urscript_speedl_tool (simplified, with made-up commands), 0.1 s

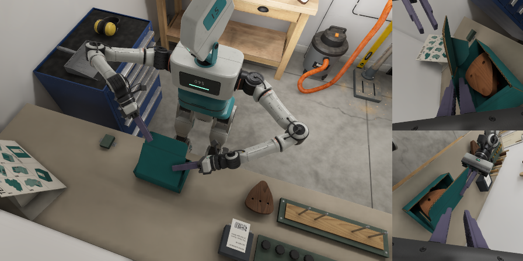R -177 910 518, 46 70 -55, 20 -68 -70, 30. L -64 1025 429, -95 31 -1, 24 77 59, 8. Base. Camera 1151, 2 85 52, 100 -3 0

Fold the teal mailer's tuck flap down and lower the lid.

right: speedl(in_tool([0.113, 0.026, 0.115, 0.80, -0.38, -0.45]), a=5)
right: rq_move(196)
left: speedl(in_tool([0.000, 0.000, 0.000, 0.00, 0.00, 0.00]), a=5)
left: rq_move(255)
set_base([0.000, 0.000, 0.00])
